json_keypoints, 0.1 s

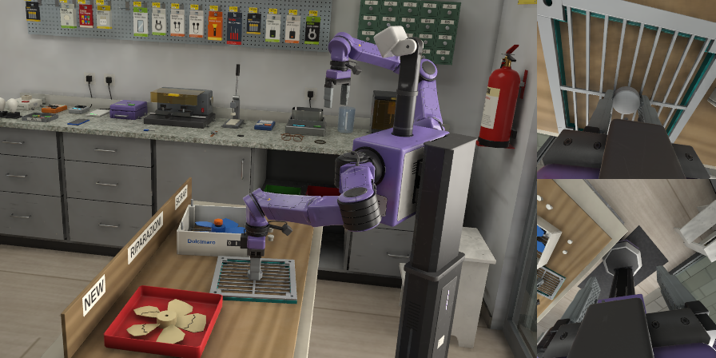R 408 -119 450, 0 0 -100, 0 -100 0, 94. L 232 492 41, 0 0 -100, 65 -76 0, 42. Base. Camera -708 1564 787, 62 -73 -31, -75 -66 5
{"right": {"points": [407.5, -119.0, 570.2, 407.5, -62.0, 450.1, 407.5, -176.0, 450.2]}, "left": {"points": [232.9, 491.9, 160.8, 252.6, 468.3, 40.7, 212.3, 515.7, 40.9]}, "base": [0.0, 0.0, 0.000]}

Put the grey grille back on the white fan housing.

{"right": {"points": [407.5, -119.0, 570.1, 407.6, -62.0, 450.1, 407.6, -176.0, 450.1]}, "left": {"points": [233.4, 492.0, 161.0, 249.9, 472.1, 40.9, 216.0, 511.9, 41.1]}}
